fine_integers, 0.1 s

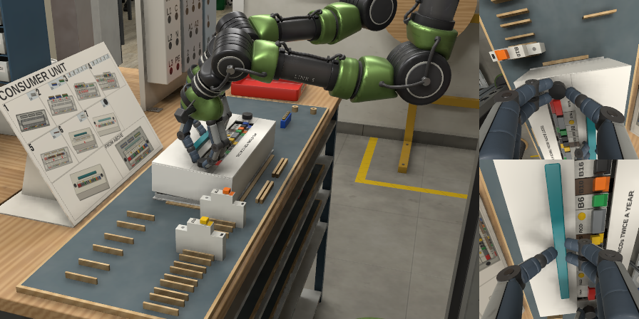R 564 143 993, -1 0 -100, -100 9 1, 9, tips 0 -11 143, 12 15 146, -12 15 146. L 531 296 997, 0 0 -100, 94 -35 0, 17, tips 0 17 145, 12 -17 147, -12 -17 146. Base. Camera 214 1382 1509, 20 -89 -41, -97 -22 1
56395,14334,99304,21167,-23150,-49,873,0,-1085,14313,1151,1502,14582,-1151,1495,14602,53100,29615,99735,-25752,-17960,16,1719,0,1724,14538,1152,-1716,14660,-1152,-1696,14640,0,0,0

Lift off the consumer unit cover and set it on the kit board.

56549,14343,99717,21196,-23172,0,0,0,2434,11736,1151,-1778,12745,-1152,-1998,12654,53147,29640,99897,-25747,-17959,29,219,0,1442,14435,1151,-1460,14562,-1152,-1358,14532,5,12,1
